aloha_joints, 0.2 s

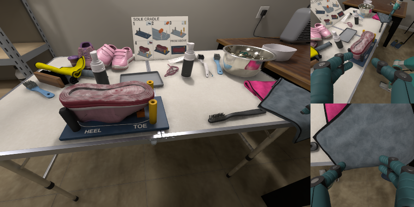R joints 9 55 14 97 -125 85 -91, 394 -532 45, 20 0 -98, 2 -100 0, 71, tips 0 -45 146, 12 44 147, -12 44 147. L joints -5 62 34 125 -68 71 -135, 360 309 274, 37 -73 -58, -89 -45 -1, 40, tips 0 29 146, 12 -28 147, -12 -28 146. Torso joints 446. Base. Head -6 41. Camera 189 -9 294, 75 -8 -66, -10 -99 0
[-0.088, 1.087, 0.586, 2.181, -1.194, 1.241, -2.363, 0.31, 0.000, 0.029, 0.146, 0.012, -0.028, 0.147, -0.012, -0.028, 0.146, 0.153, 0.952, 0.253, 1.693, -2.183, 1.491, -1.589, 0.57, 0.000, -0.045, 0.146, 0.012, 0.044, 0.147, -0.012, 0.044, 0.147, 0.446, 0.000, 0.000, 0.000, -0.104, 0.721]

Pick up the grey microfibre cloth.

[-0.088, 1.085, 0.580, 2.179, -1.196, 1.240, -2.365, 0.32, 0.000, 0.028, 0.146, 0.012, -0.028, 0.147, -0.012, -0.028, 0.146, 0.156, 0.919, 0.235, 1.663, -2.216, 1.460, -1.611, 0.57, 0.000, -0.045, 0.146, 0.012, 0.044, 0.147, -0.012, 0.044, 0.147, 0.447, 0.000, 0.000, 0.000, -0.104, 0.720]
